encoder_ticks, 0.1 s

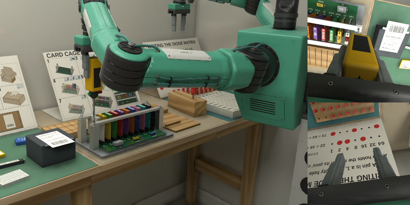R joints 122 41 -111 68 -68 100 -143, 683 -362 348, 0 0 -100, 21 98 -1, 50. L joints 105 70 -84 106 -79 107 -155, 513 420 274, 1 0 -100, 21 98 0, 42. Torso joints 566. Base. Camera -333 1298 549, 54 -79 -29, -82 -58 3
3440,2509,780,2821,1273,3183,419,50,3245,2849,1089,3257,1146,3268,289,42,566,0,0,2048

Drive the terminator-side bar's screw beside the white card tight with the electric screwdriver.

3440,2510,780,2822,1273,3182,419,50,3250,2847,1093,3254,1149,3275,307,32,566,0,0,2048
